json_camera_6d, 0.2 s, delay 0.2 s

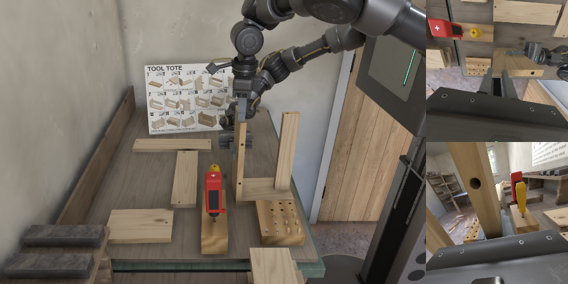R 80 41 1046, 5 51 -86, -100 2 -5, 18. L 79 -76 924, -1 85 52, 16 -52 84, 20. Base. Camera 741, 1 -86 -51
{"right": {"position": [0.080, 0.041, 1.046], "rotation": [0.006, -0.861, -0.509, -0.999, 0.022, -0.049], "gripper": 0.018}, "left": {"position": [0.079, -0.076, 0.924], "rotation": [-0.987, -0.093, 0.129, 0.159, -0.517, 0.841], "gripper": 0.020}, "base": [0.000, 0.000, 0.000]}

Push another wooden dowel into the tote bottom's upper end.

{"right": {"position": [0.079, 0.041, 1.046], "rotation": [-0.009, -0.861, -0.509, -0.998, 0.036, -0.042], "gripper": 0.000}, "left": {"position": [0.079, -0.074, 0.925], "rotation": [-0.987, -0.086, 0.135, 0.160, -0.503, 0.849], "gripper": 0.020}, "base": [0.000, 0.000, 0.000]}
